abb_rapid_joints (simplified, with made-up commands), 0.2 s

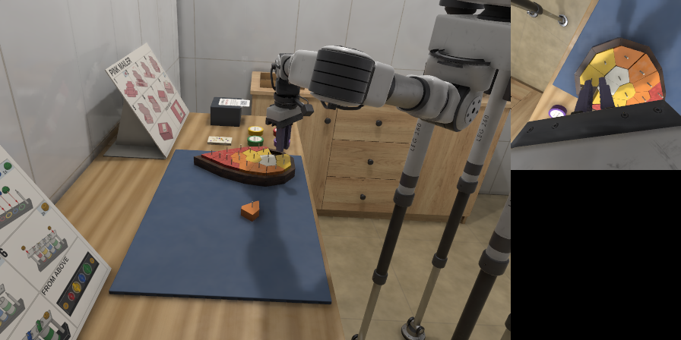R joints -15 105 93 127 79 78 -46, 494 -287 86, -1 0 -100, 90 44 -1, 13. Torso joints 643. Base. Camera 967 584 531, -36 -80 -47, -92 39 5
MoveAbsJ [-15.3,105.3,93.4,126.9,79.2,77.9,-45.9], v10, fine, tool0;
g_MoveTo 13.2;
Set_torso [643.4];
Set_base [0.0,0.0,0.0];

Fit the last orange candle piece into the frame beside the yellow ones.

MoveAbsJ [-21.0,104.6,92.2,127.1,79.1,79.4,-29.5], v200, fine, tool0;
g_MoveTo 20.2;
